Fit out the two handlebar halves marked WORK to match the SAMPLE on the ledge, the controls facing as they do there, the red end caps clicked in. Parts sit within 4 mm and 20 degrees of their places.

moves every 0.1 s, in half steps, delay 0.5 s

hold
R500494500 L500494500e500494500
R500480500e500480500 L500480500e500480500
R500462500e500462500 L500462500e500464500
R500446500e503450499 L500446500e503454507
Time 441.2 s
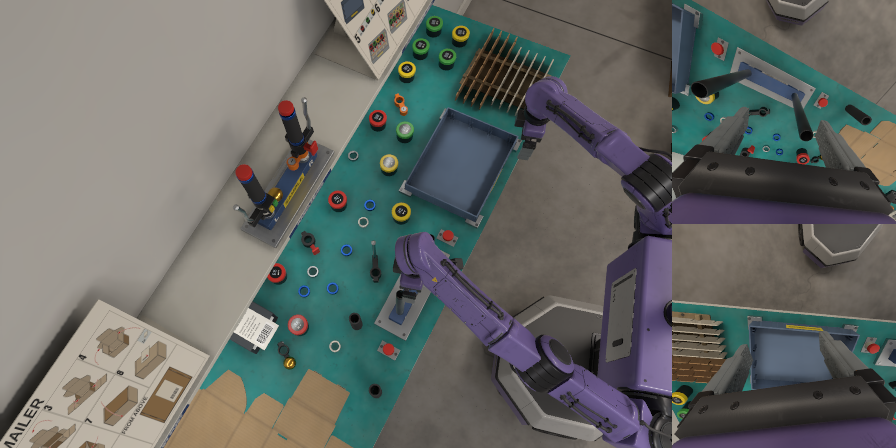C570 R595845422500600500478500402094e629760352 L515826322500600500478500402094e577794270

R501436498e504446498 L500436500e504454512
R501436498e504444498 L500438500e504454512
R500446500e500446500 L500446500e500448500
R500464500e496454502 L500464500e496446488
Le497464486
hold
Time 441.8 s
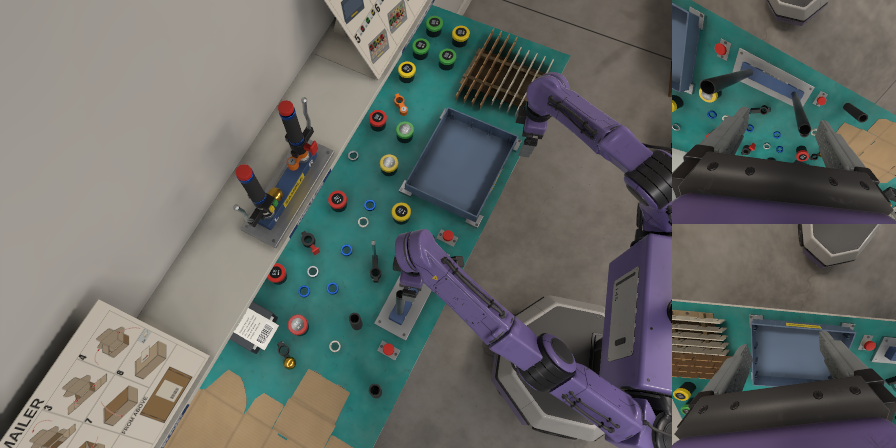C570 R594840422500600500478500402094e630755352 L515820322500600500478500402094e577789271

hold
hold
hold
hold
hold
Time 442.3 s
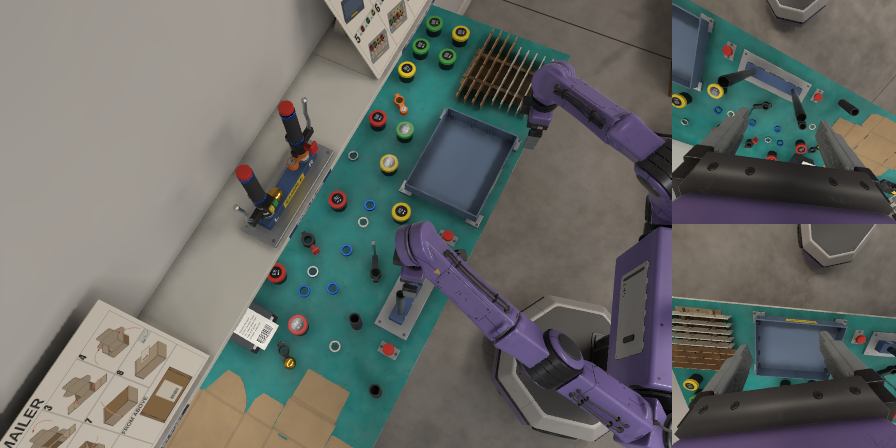C570 R595829422500600500478500402094e629744352 L515810322500600500478500402094e577779271

L501500503503500499500
L503500507507498497500
L504500512513498494500
L504498519522496493500
L504494527530496491500
L507490533536494488500
L508484539542492487500
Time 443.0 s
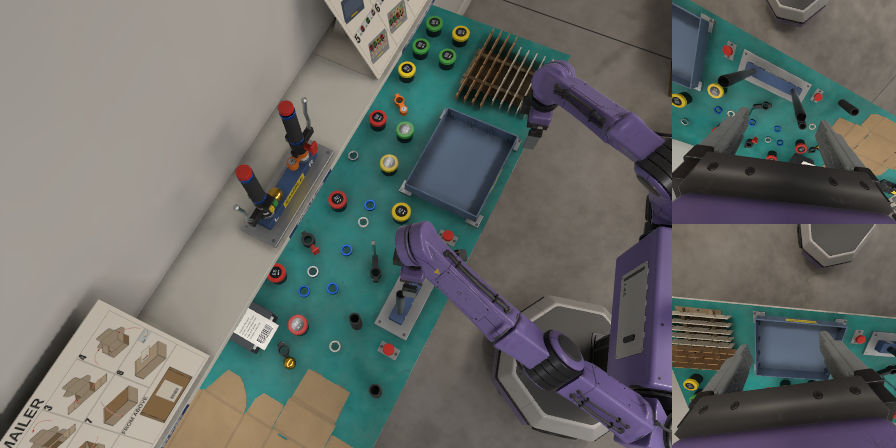C570 R595829422500600500478500402094e629744352 L515810322500600500478500402094e577778270

L508474543549490484500e493482452
L508462546554486483500e493478445
L506450547561482483500e491476437
L501434546565478480500e492480428
L495420540571476479500e494482422
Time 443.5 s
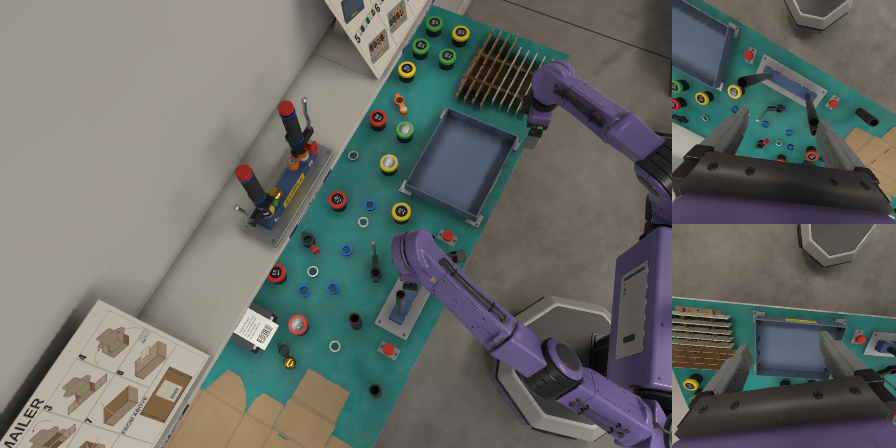C570 R595829422500600500478500402094e629744352 L516810327506598517481518403094e575777265

L489404531575472477500e495482416
L482390520577466476500e501484407
L473380504578460475500e504486402
L464374486577454474500
L455374463573448471500
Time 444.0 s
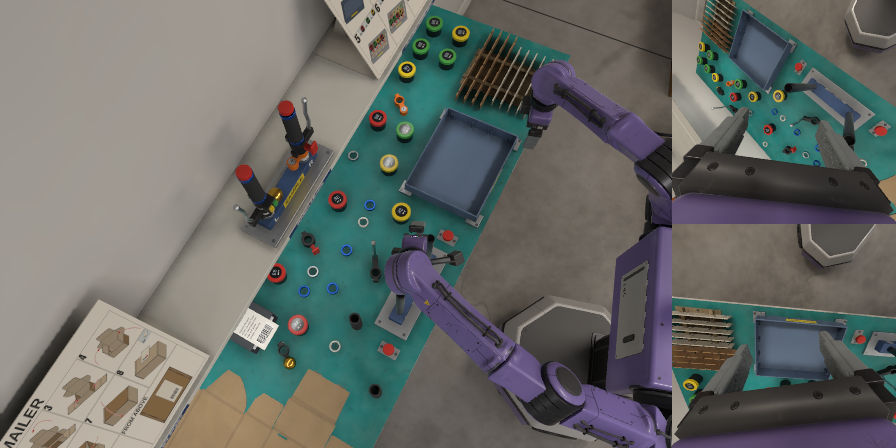C570 R595829422500600500478500402094e630744352 L518802337513582555496556417094e573773253

L449380443571444468500
L444392421566442464500e523502395
L443410404561440461500e528506399
L444428387556438458500e534510400
L451448377551436454500e536516404
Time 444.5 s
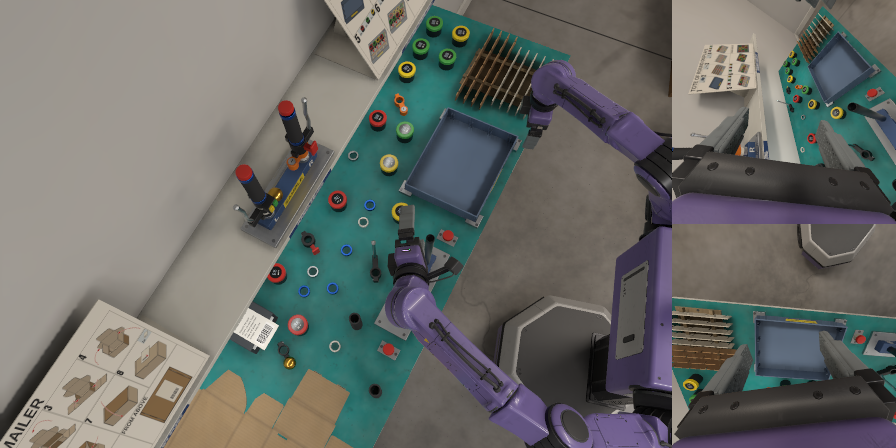C570 R595829422500600500478500402094e629744352 L514779341504538592525589462094e573769235

L460466371543438452500
L471484369537440447500
L486504371530444446500e542522425
L502522375526448445500e541526429
L519542383520454444500e541530434
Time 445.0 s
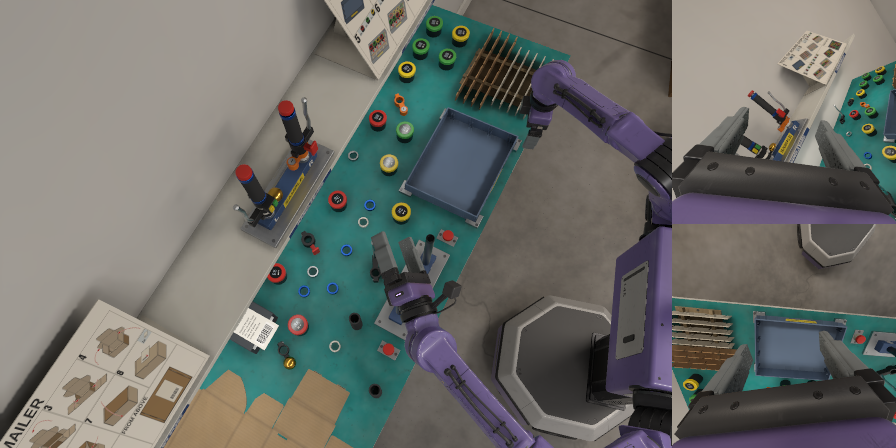C570 R595829422500600500478500402094e629744352 L502756324466495594552582523094e578770212

L534558393514460442500e541530441
L549570403508464441500e540530445
L562580416504470443500e539532451
L573582428501476443500e537530457
L579584437499480447500e534532462
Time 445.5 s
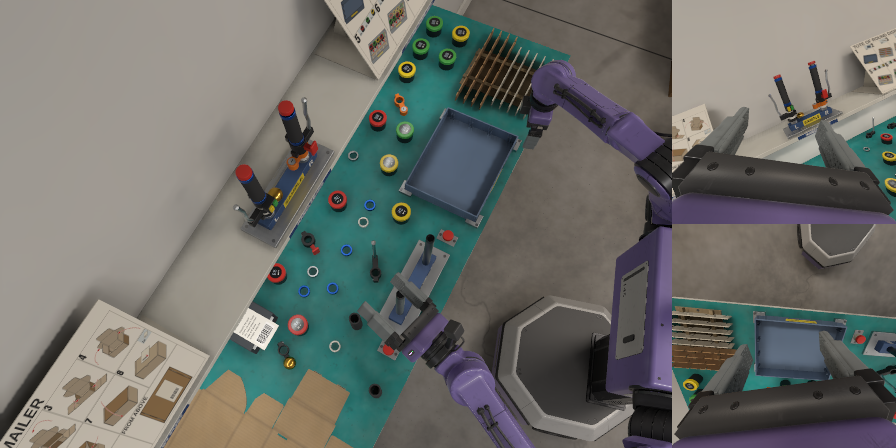C570 R595829422500600500478500402094e630744352 L496753296426494567557548567094e587774194

L583580446497484450500e531530467
L583574454494488453500e527526473
L580568461494492458500e525524476
L576560468493494462500e520524480
L569550475495496468500
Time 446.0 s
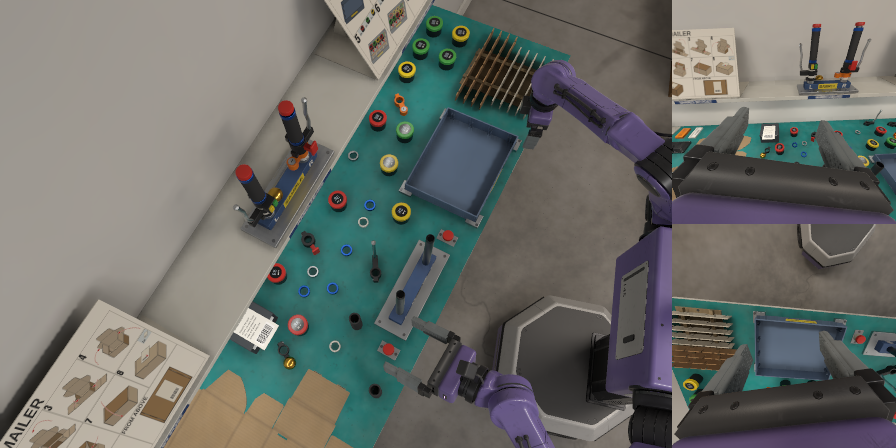C570 R595829422500600500478500402094e629744352 L507768275415524547551519584094e596782182

L556540479496496473500
L544530483497498479500
L531522489497498486500
L518512495498498492500
L508506498
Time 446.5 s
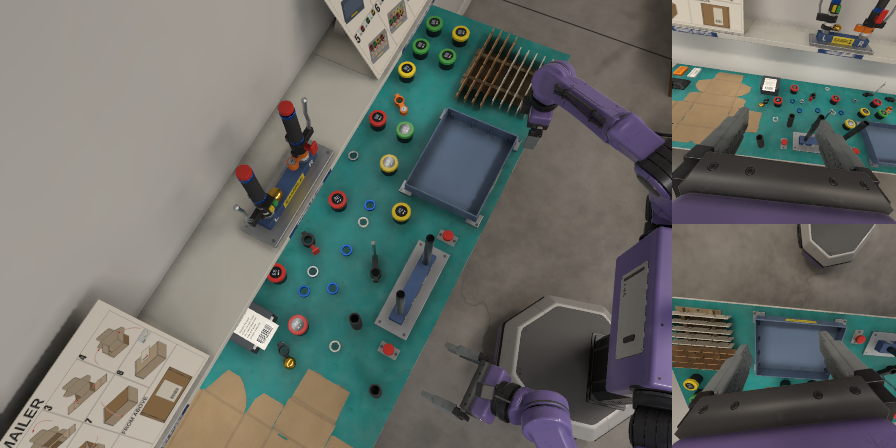C570 R595829422500600500478500402094e629744352 L525785265424552539548505588094e603788175

hold
hold
hold
R500500500
R494504498499500502500
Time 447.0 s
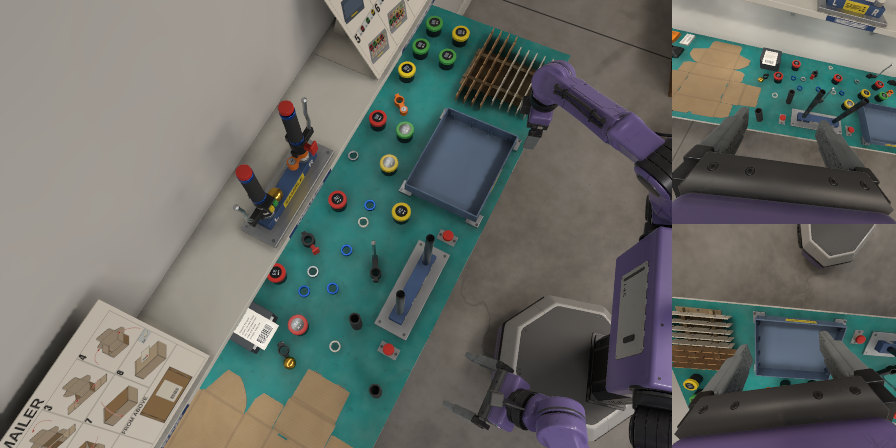C570 R595829422500600500478500402094e630744352 L535791262432563536547500588094e605791173

R481510497498498506500
R462518492497496515500
R439526487496494524500
R420532479494496532500
R399534472494496539500
R383534464492496545500
R369528455492500549500
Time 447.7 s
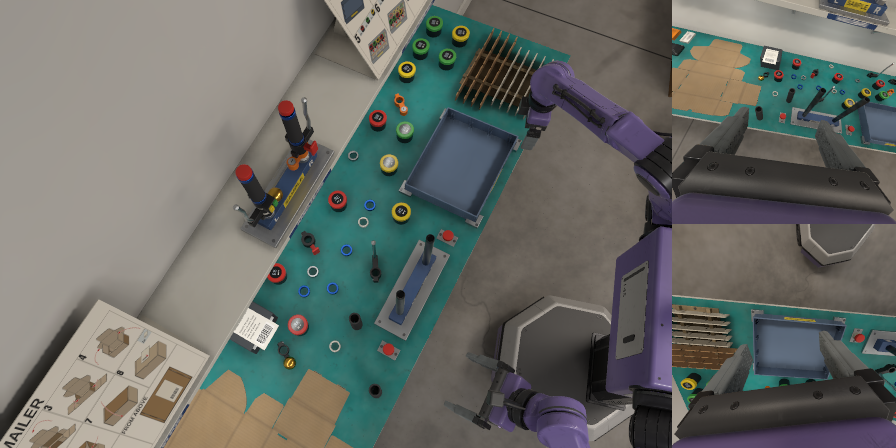C570 R593830422498600499478499402094e629744353 L535791262432564536546500589094e605791173

R358520446490504556500
R351508432483512558500e526498574
R358494410469520559500e536502595
R383478383444522549500e545508610
R416462362419520536500e550518621
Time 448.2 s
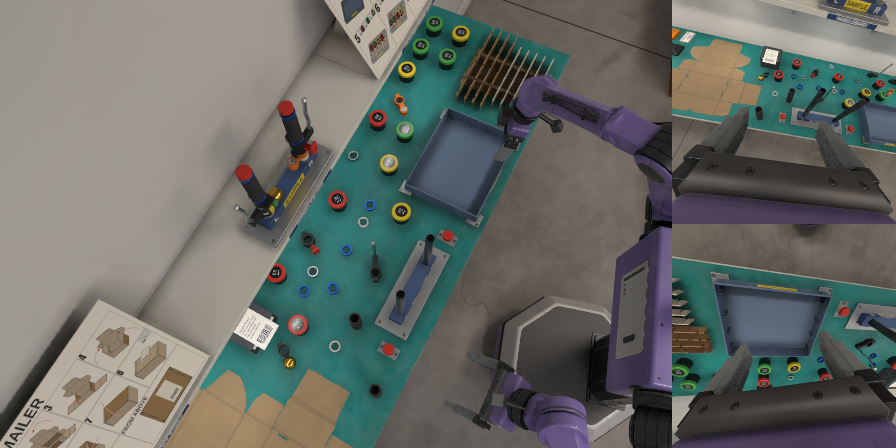C570 R573837417473596494483490402094e630743359 L535791262432564536546500589094e605791173

R437440359404520526500e553532628
R434422381397536519500e552546629
R426418426402558511500e546556620
R426424471412574500500e537562605
R439434506423580490500e532562590
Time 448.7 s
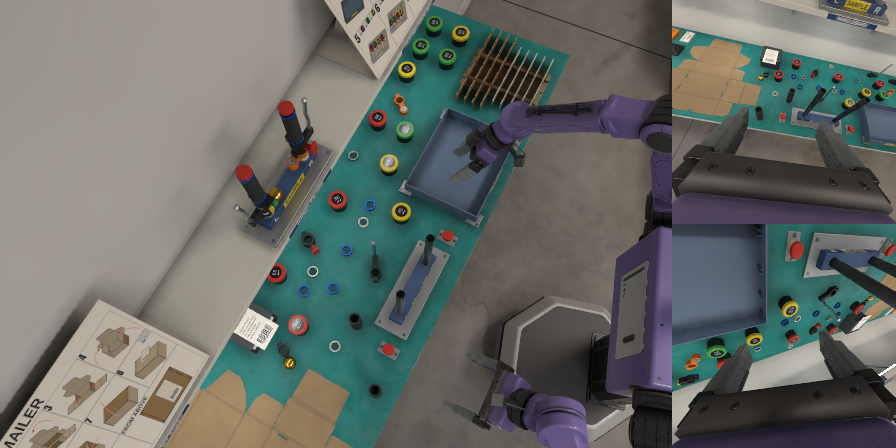C570 R544838398437575480481461410094e635744375 L535791262432564536546500589094e605791173

R456442524425580483500
R475446534425578480500e532566576
R494446539424576477500e536572573
R510444547427572476500e538576570
R524438551428566475500e537564553
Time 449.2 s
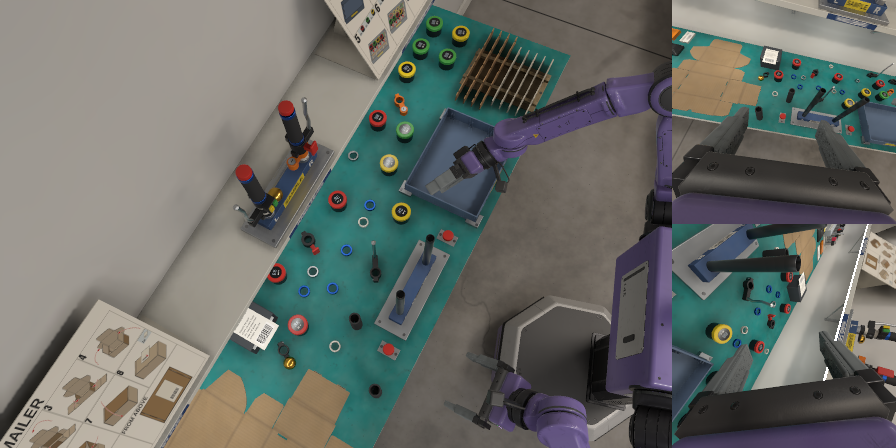C570 R528823380419547465464413467094e644753400 L535791262432564536546500589094e605791173

R536434552430560476500e537556543
R544428546433552475500e535550535
R553426539436544477500e534546529
R561428530440536478500e531542522
R564434523445528478500e529538519
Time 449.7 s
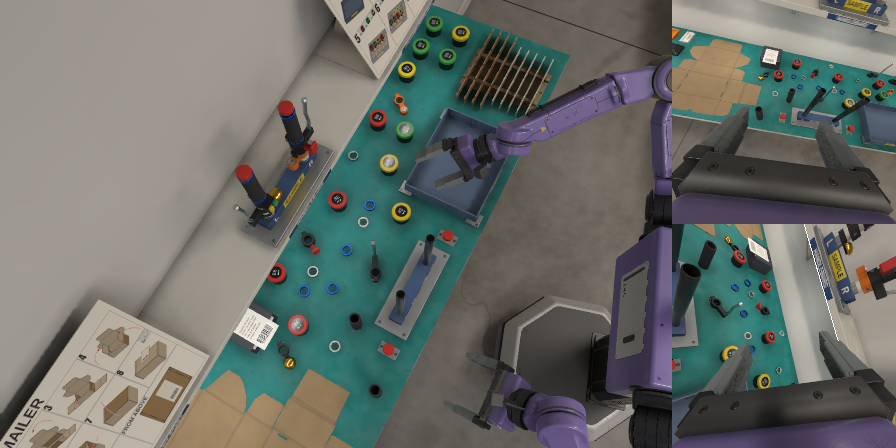C570 R525811387413548489452422540094e651766415 L535792262432564536546500589094e605791173

R565440514449520479500e523534515
R559448508454514482500e518528512
R556458503462510485500e518524509
R547466502470506488500e515518507
R536474500478504490500e509512504
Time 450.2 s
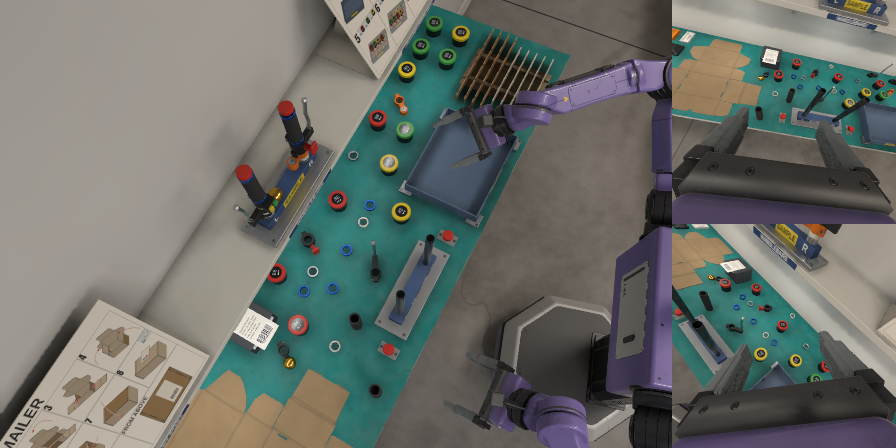C570 R536796396419559492464462585094e659777423 L535792262432564536546500589094e605791173

R523482498485502493500e505508503
R511492498
R503498499497500498500
R500500500
hold
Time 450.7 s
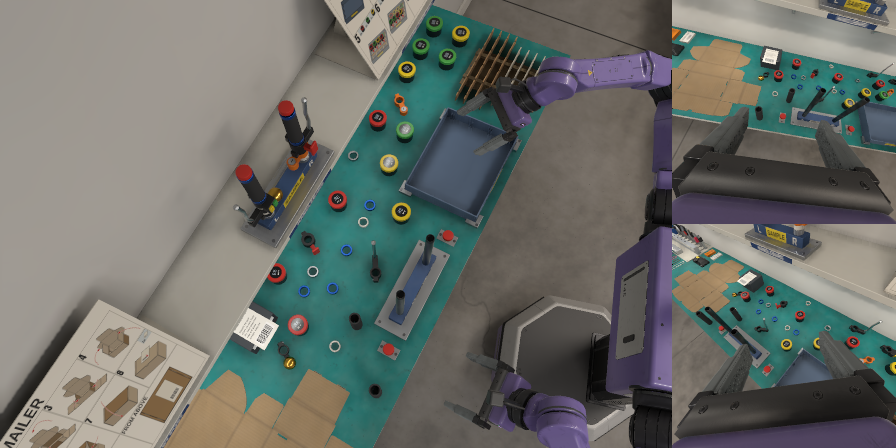C570 R548786398425563480470494595094e664784426 L535791262432564536546500589094e605791173

hold
hold
hold
hold
hold
hold
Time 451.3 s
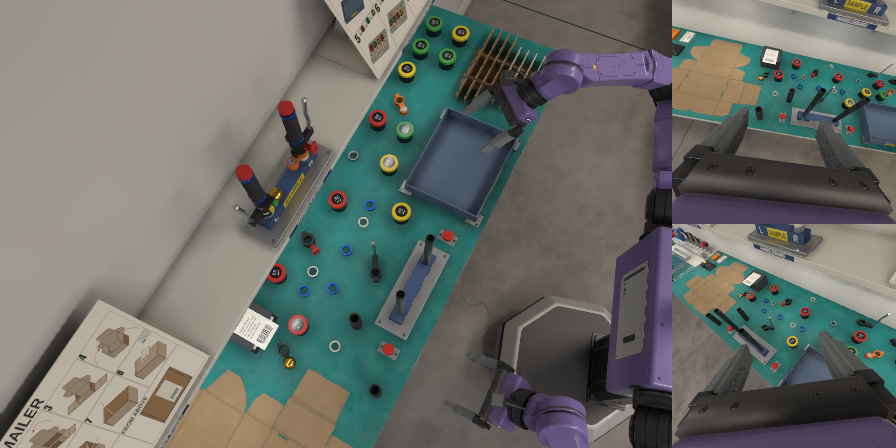C570 R551784397427564477470500596094e664785426 L535791262432564536546500589094e605791173

R499516504500498500500
R496536509500496500461e499530509
R492566519500494500500e497554515
R489590528500492500500e504566517
R489608536500490500500e507566514
R489616536500488500500
R489620536500490500500
R489620536500490500500
R489620536500490500500
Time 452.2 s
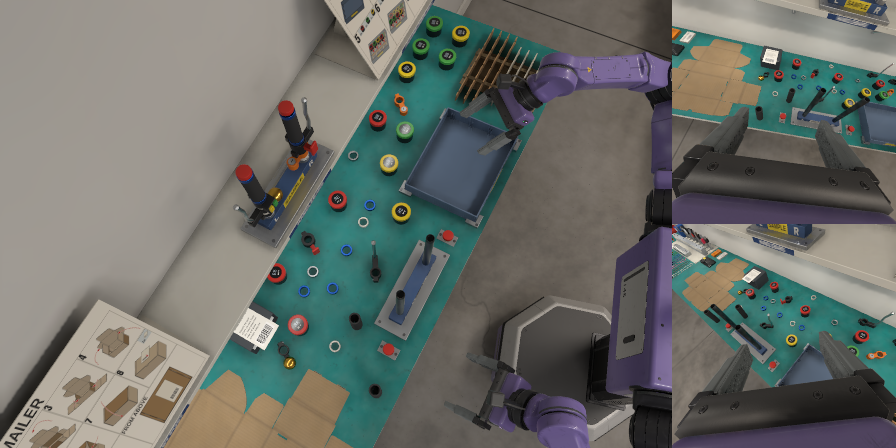C570 R550791399427564476468500595094e664790427 L535791262432564536546500589094e605791173

R488622537500490500500
R488622537500490500500
R488622537500490500500
R489620536500490500500
R489620536502490501500
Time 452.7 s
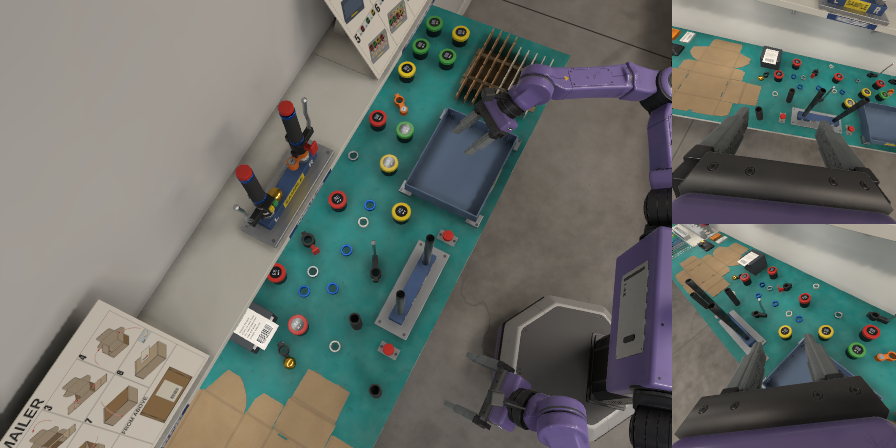C570 R547816407430564470460500592055e666801430 L535791262432564536546500589094e605791173

R487616535502490501500
R488606533502490501500
R491588528500492500500
R494568520500494500500
R497540512
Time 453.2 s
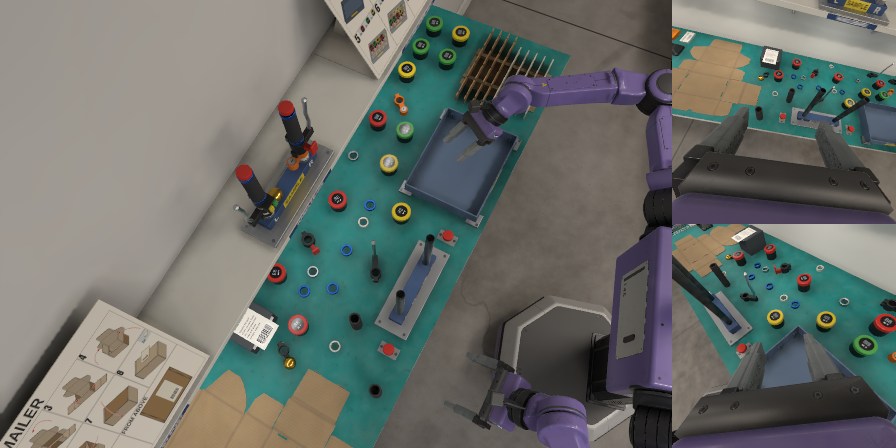C570 R544843415433564464453500588055e666805430 L535791262432564536546500589094e605791173

R498520506500498500500
R499506502
hold
hold
hold
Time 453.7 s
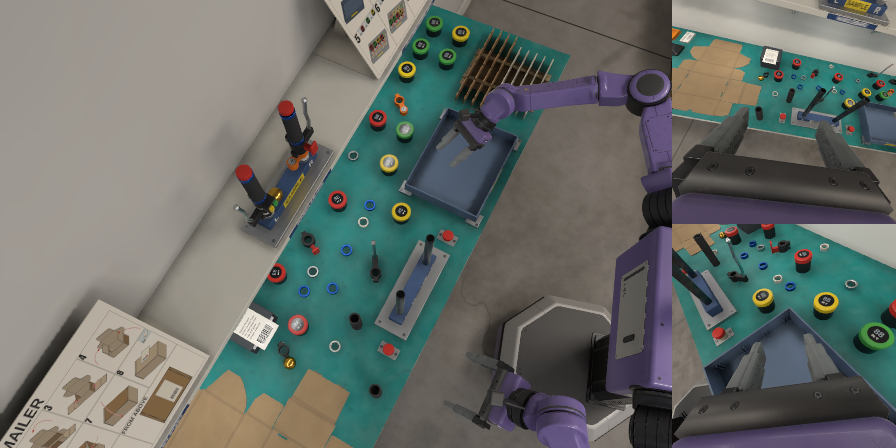C570 R542863421435564460447500585055e658804430 L535791262432564536546500589094e605791173

B503500500
B511500500
B523500500
B535500500
B545500499
B554500499
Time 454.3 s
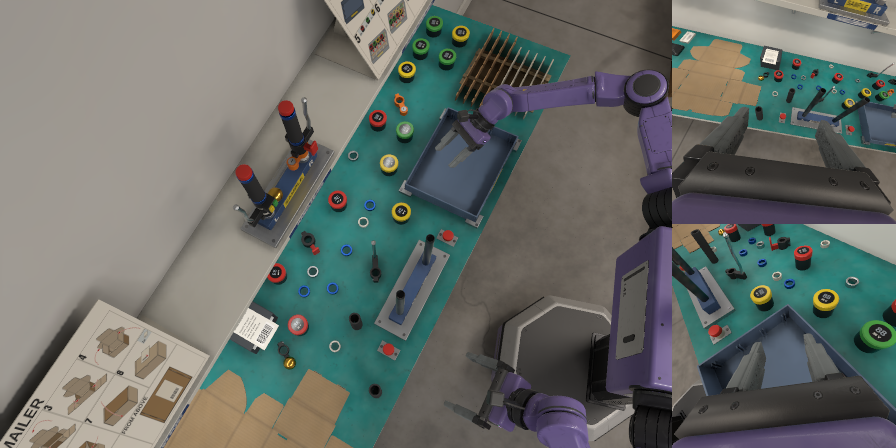C570 R542865421435564459447500585055e657804430 L535791262432564536546500589094e605791173

B560500499
B565500499
B567500499
B566500499
B563500500
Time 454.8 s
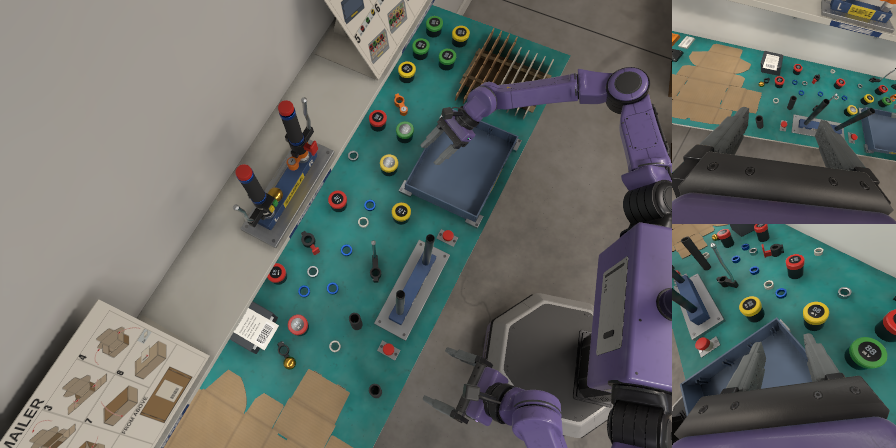C570 R529864424435564459447500585055e643804433 L522791265432564536546500589094e592791176

B558500500
B551500499
B541500499
B530500500
B518500500
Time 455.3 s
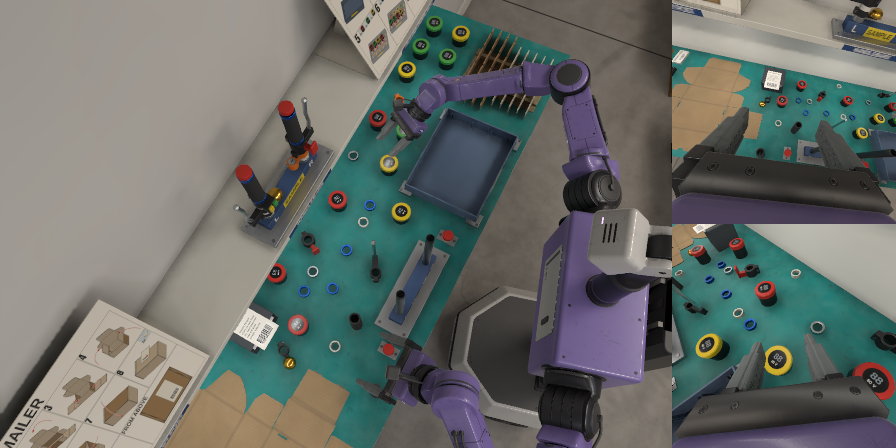C570 R496865432435564460447500585055e611804441 L488792273432564536547500588094e558791184

hold
hold
hold
hold
hold
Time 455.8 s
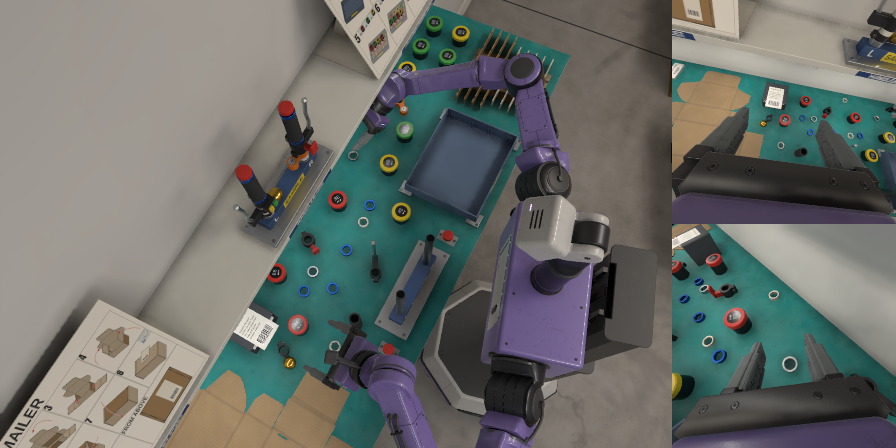C570 R472865438435565460447500585055e587804446 L463792279432564536547500588094e534791190

hold
hold
hold
R506510499 L496516499498504496500
R509526501 L486538500495510492464
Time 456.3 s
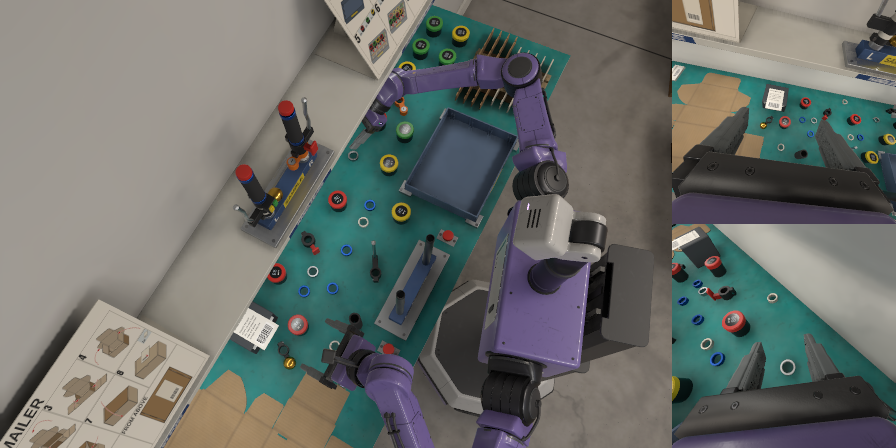C570 R471865438435564460447500585055e586804447 L463791279432564536547500588094e532791190

R516544501 L471570500493516488500
R522554503 L461596501491520485500
R521554501 L455614499489522483500
R516546501500502500500 L453622498488524482500
R507528500 L452626500487524484500
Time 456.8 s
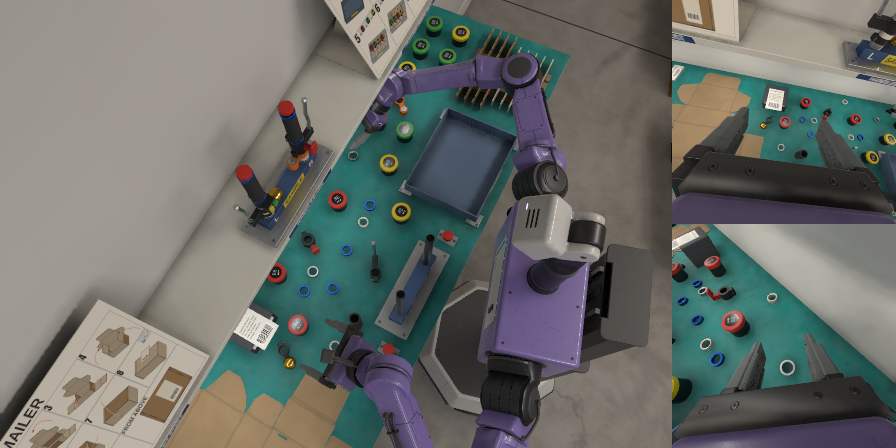C570 R471865438435564460447500585055e586804447 L463792279433564536547500588094e532791190

R503514499 L452628500487524484500
L452628500487524484500
R500502500 L453628498485524486500
L453626498485524486500
L453628498484524487500
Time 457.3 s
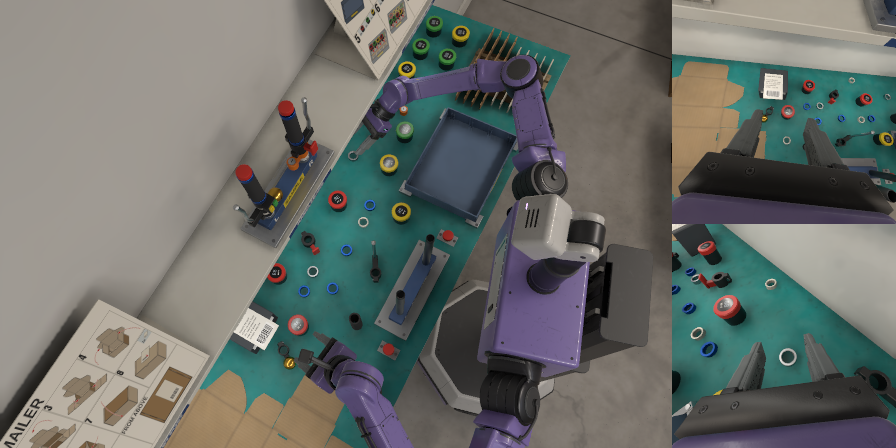C570 R475875439435564460448500585055e587807447 L455812279446574540560500580058e530794191

L452628500484524487500
L452626500484524487500
L455624499483524489500
L458616499483522489500
L466598501485520493500
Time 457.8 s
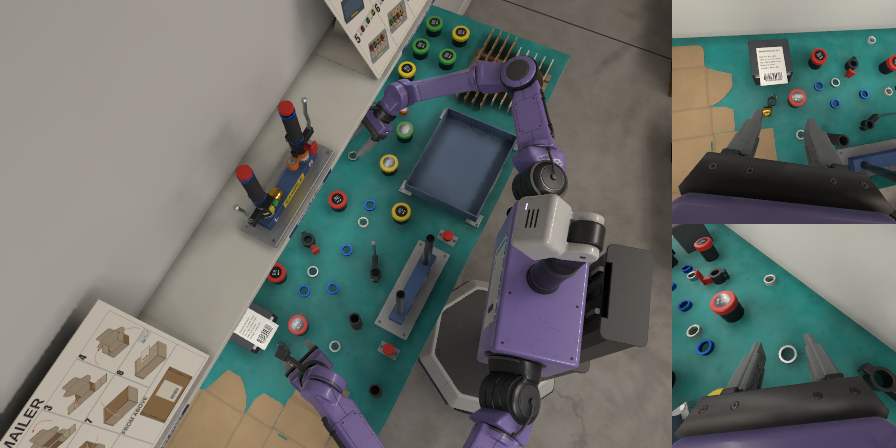C570 R475877439435564460448500585055e586807447 L444840279463584540573500568058e522794195

L473576501487516494500
L484548502491510496500
L493526500495506497500
hold
hold
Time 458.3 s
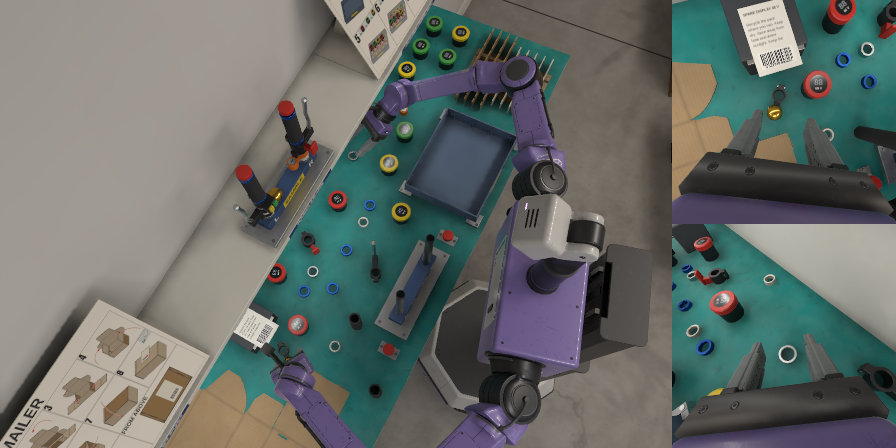C570 R475877439435564460448500585055e586807447 L434867279478591535584500554058e508796207

hold
hold
L500500500
hold
hold
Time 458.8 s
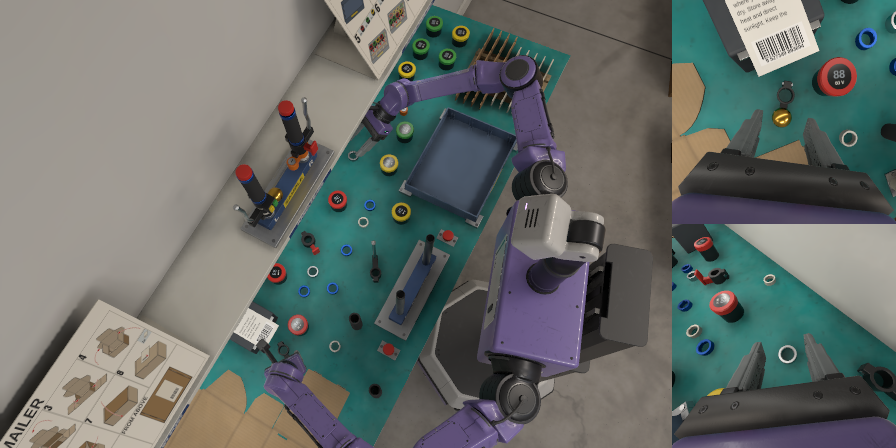C570 R475877439435564460448500585055e586807447 L431878279484594530588500547058e502799214

R495510497 L496510507
R488524492 L491522513499498502500
R487542491 L489540517
R487552491 L490550515
R492550495 L493550510
R497540498 L497540505
R500524500 L500524500
R500512500 L501514498
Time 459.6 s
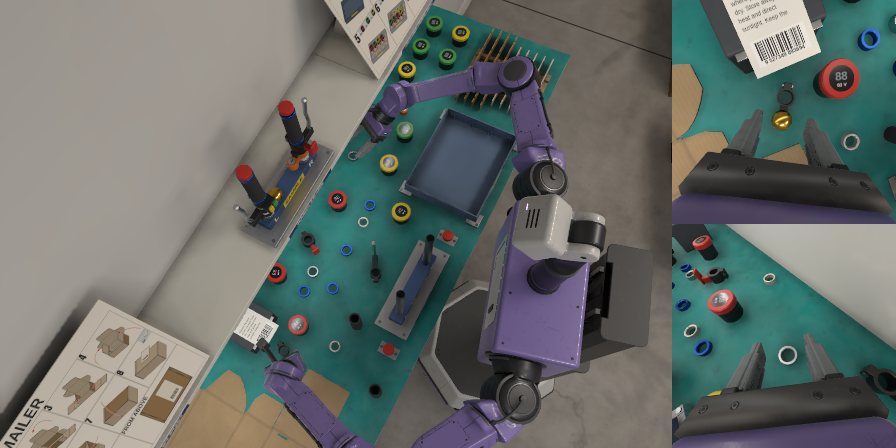C570 R474879438435564460448500585055e585807447 L430880281484594530588500547058e501800215

hold
L500502500
hold
R500500500500498500460 L502500501500500500460
R500500500500498500460 L502500501500500500460
